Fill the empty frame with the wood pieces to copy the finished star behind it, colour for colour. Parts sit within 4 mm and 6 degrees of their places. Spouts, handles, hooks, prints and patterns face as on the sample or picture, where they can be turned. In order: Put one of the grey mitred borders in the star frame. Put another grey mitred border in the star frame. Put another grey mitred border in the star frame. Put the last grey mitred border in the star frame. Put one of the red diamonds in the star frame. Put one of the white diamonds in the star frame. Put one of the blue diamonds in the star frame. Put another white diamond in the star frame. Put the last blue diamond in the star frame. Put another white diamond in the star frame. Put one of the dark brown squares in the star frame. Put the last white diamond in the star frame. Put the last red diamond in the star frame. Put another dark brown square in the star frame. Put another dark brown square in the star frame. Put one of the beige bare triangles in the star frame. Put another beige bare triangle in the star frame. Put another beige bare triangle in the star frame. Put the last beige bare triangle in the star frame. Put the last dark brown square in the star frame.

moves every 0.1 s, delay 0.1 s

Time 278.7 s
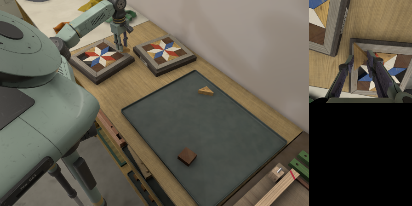C549 R454694520500600500436500423034e396655455

R461507527500505501500
R468510522501504500500
R481511514
R491511507501501501500
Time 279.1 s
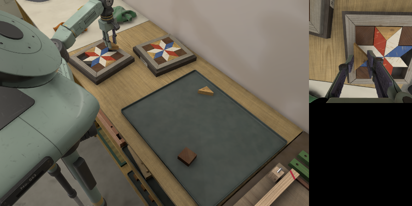C549 R438697530500600500431500427034e394657455

R498508502500501501500
hold
hold
hold
hold
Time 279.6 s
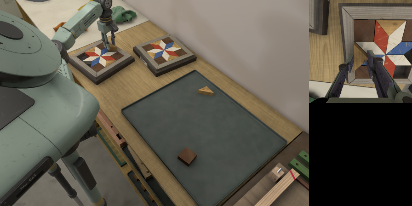C549 R437700531499600500430500428034e394659455

R500501500
R500503500500499500500
R500506500
R500508500
R499508500
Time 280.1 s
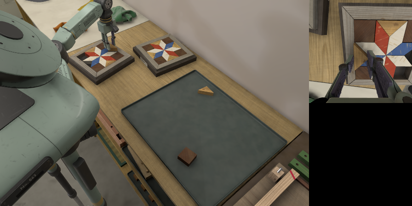C549 R437701531499600500431500428034e393660455

R499508501
R500507501
R500507500
R500505499
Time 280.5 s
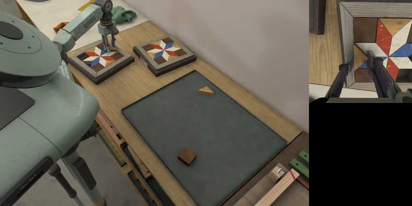C549 R437705532499600500431500427034e393661455

R500503500
hold
R500500500
hold
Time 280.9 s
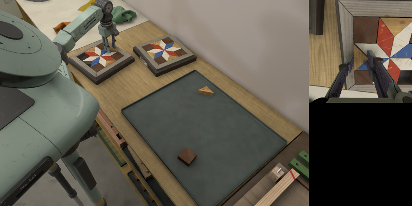C549 R437706532499600500431500428034e393662455

hold
R500500500500500500510
R500500500500500500506
hold
hold
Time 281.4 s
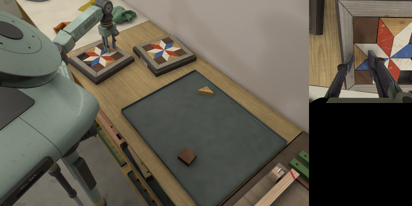C549 R437706532499600500431500428040e392662455

hold
hold
R503493498
R508486495500499500511
R522485487500497500500
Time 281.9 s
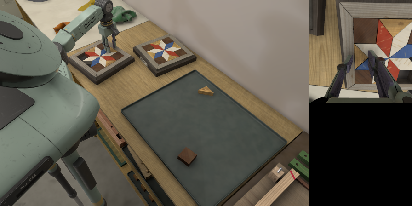C549 R438704531499600500431500427040e393662455

R535489480500496500500
R543493476500496500500
R545496474500495500500
R546499473500494500500
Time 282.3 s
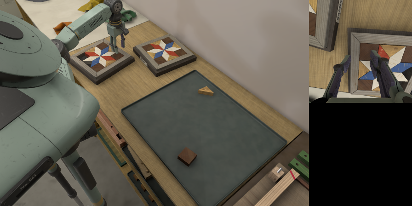C549 R453700522499600500436500423051e395658455

R546500473500495499500
R548500472499495499500
R547500472499495500500
R546501473500495500500
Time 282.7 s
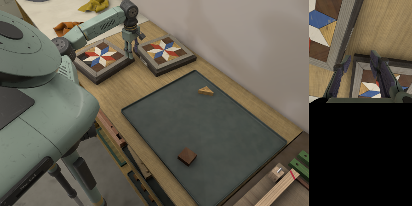C549 R473700510499600500442500418051e401657457

R545501474500495499500
R547500473500495499500
R547500473500495500500
R547500472499495500500
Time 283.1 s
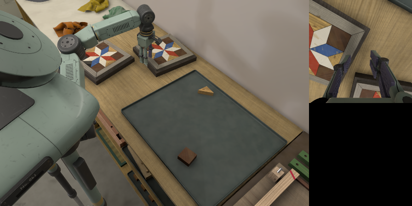C549 R493700499499600501449500414051e411656460

R545500473499495500500
R547500472500495499500
R547500472500495499500
R547500473500494500500
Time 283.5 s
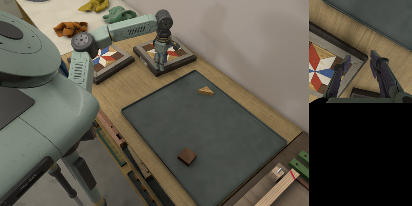C549 R510700488499600500454500411051e426654461

R546501474500494500500
R547501472500495499500
R546500472500495499500
R547500472500495499500
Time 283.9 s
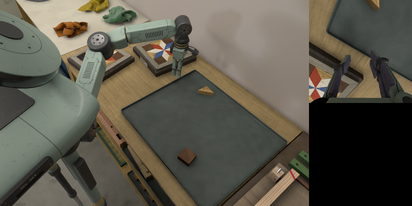C549 R533700475499600500463500407051e443653460

R547501473500495500500
R545502474501495500500
R543503475501495499500
R538504478500496499500
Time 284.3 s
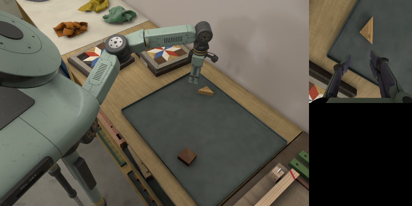C549 R552701463499600500470500405051e462653455

R530506482500497499500
R520509488
R510509494500499500500
R504506498500499500500
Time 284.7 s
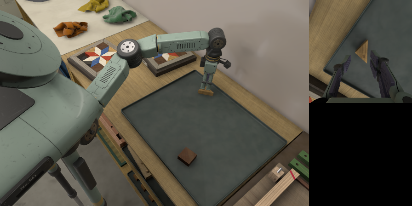C549 R564704456499600500474500403051e474655449

hold
hold
hold
R500505500
R500509499
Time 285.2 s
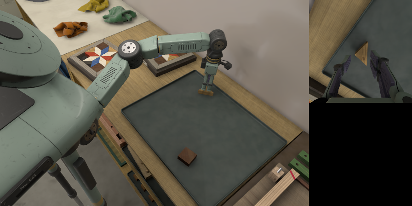C549 R564705456499600500475500403051e475655449

R500512499
R500512500
R500510500
R500505500
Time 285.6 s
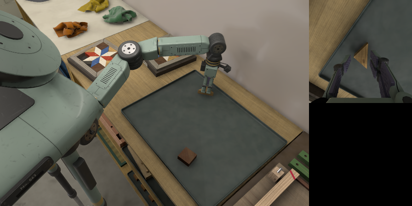C549 R564709456499600500475500403051e475657450

hold
R500500500
R500500500500500500460
R500500500500500500460
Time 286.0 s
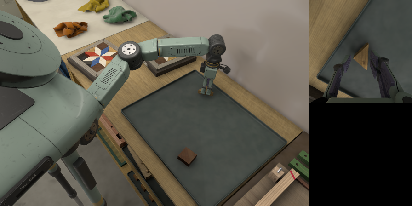C549 R564711456499600500475500403051e475658450

R500500500500500500460
R500500500500500500460
R500500500500500500490
R500500500500500500490
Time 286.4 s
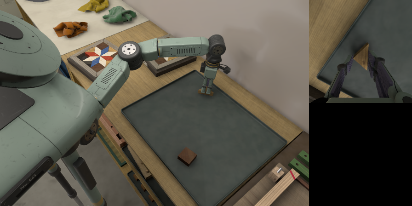C549 R564711456499600500475500403038e475658450

R500500500500500500490
hold
hold
hold
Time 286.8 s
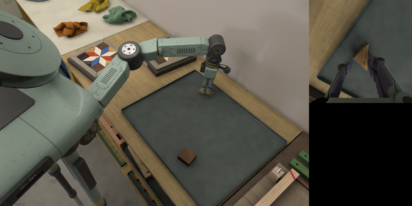C549 R564711456499600500475500403038e475658450

R500490500
R498480501
R489469503500501500500
R478466507500502500500
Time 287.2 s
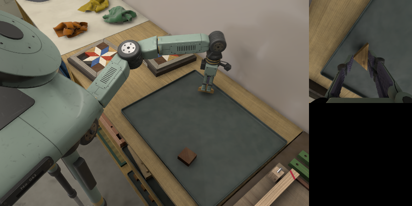C549 R564705456499600500475500403038e475656450

R464472511500504500500
R453484514500505500500
R447493517499505500500
R446496517499505501500
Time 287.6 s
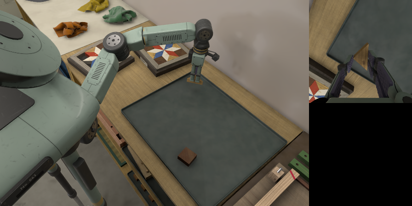C549 R547695461501600501469501405038e461650454

R446499516499505501500
R446500516500505501500
R445500517500505501500e449506506
R445500517499505501500e450507503
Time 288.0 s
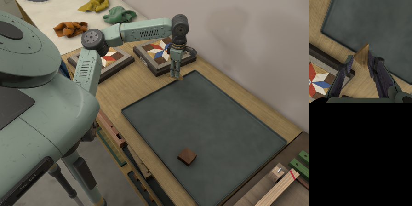C549 R524694468500600501462501408038e438649460

R445501517499505501500
R445501517499505501500
R446500517500506501500
R445500517500506500500
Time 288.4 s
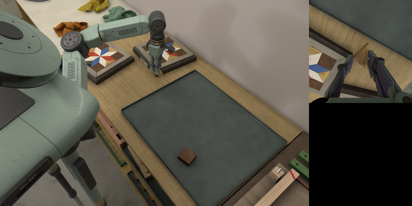C549 R500694476500600500455500411038e416652460

R445500517500505500500
R445500517500505501500e456499483
R445500517500505501500e459492479
R446499517499505501500e462496479
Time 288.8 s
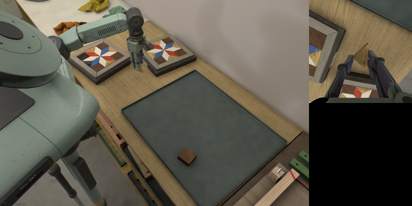C549 R477694483500600501448501415038e396653454

R446499517499505501500
R446500517500505500500
R446500516500505500500e469495476
R444500517500505501500e472491475
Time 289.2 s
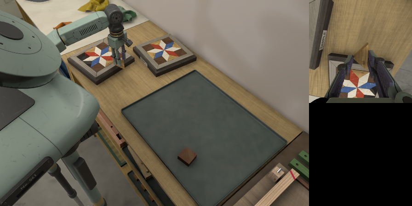C549 R453694490500600500441500419038e380654446

R446499517500505501500
R447501517500505500500
R446502517500505500500
R448503516501505501500e484499482
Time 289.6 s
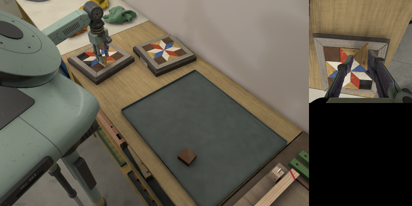C549 R430694498500600500435500424038e369654436

R456507513501504501500e489492484
R465509511500503501500e491497488
R477511507500502500500
R488513504
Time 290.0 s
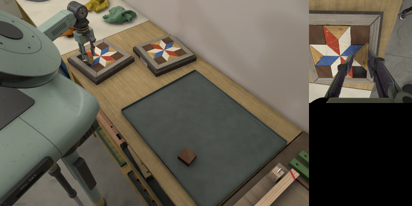C549 R412697503500600500431500428038e363653430

hold
R500503500
hold
hold
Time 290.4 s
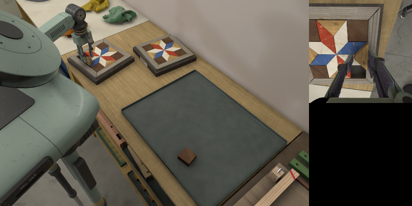C549 R410700504500600500431500428038e362655429

R500501501500501500500
R499503501
R499505500
R500507500
R500508500
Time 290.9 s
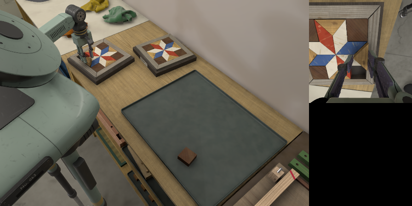C549 R410701504500600500430500428038e362656429

R500509500
R500508500
R500506500
R500504500
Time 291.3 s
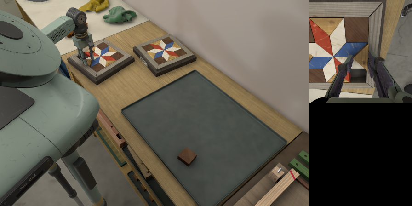C549 R410705504500600500430500428038e361658429

R500503500
hold
hold
hold
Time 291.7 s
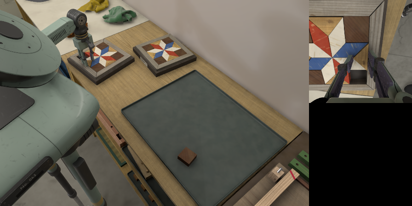C549 R410706504500600500430500428038e361658429

R500500500500500500510
R500500500500500500506
hold
hold
hold
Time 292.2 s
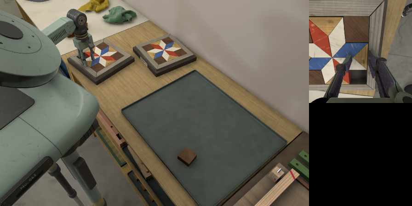C549 R410706504500600500430500428044e361658429

hold
R503493497
R507486493500500500524
R518485482
R528488471500499500500
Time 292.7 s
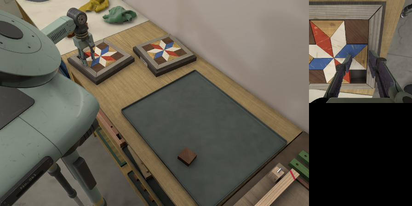C549 R411703503500600500430500428045e361657429

R535493464
R537496463
R539499462
R539500461
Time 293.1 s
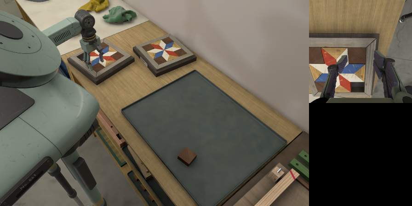C549 R425700488499600501431500428068e361653427

R540500460
R539500460
R538501460e511487506
R538500460499499500500
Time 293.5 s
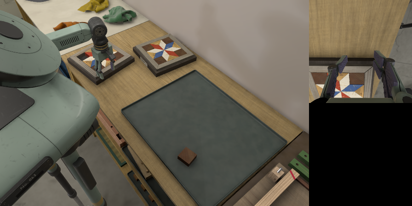C549 R441700472499600501431500428068e363650428

R539500460
R539500459e519503522
R538500459e522505525
R537501461e525498523
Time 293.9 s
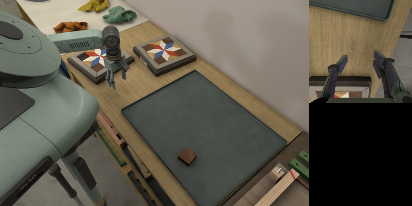C549 R458700454499600501432500427068e371646434

R537500460e532501527
R538500458e536501528
R536500459499499499500e542505529
R535500459e546502526
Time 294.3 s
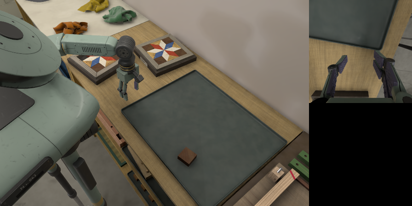C549 R473700437499600501432500427068e384645445

R536500458e553504526
R536501459e556501521
R536501458e562503518
R535500458e564500512
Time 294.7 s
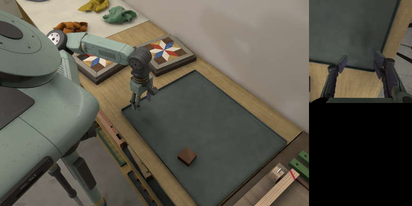C549 R488700419499600500432500426068e407646455

R535500458e566504508
R535500458e565500501
R534500458e565501495
R533500458500499499500e564503491
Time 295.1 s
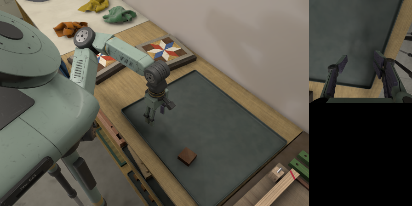C549 R504700400499600500432500426068e435646458

R534501457e560498485
R535501457e560502481
R533501458e558509479
R532503459e552506476
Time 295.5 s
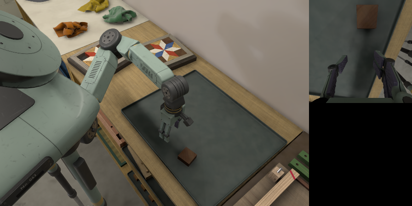C549 R518700382499600501433500426068e462646452

R528505465
R523507472
R514509482
R508510490
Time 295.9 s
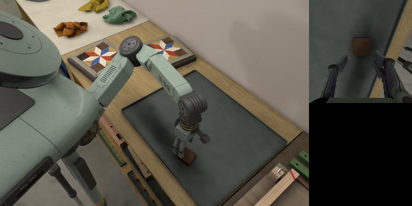C549 R530702367499600501433500426068e481647442

R503506497
R501501500499499500500
R500500501
R500500500500500500500
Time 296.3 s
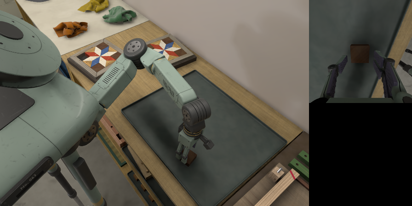C549 R532705364499600500433500425068e484648440

R500501500
R500504500
R501509500
R501512500
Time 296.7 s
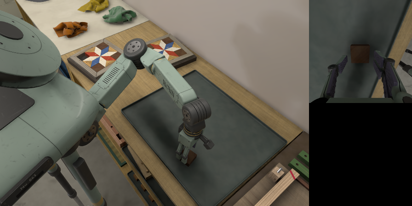C549 R532706364499600500433500425068e484648440

R501512500
R500508500
R500505500
hold
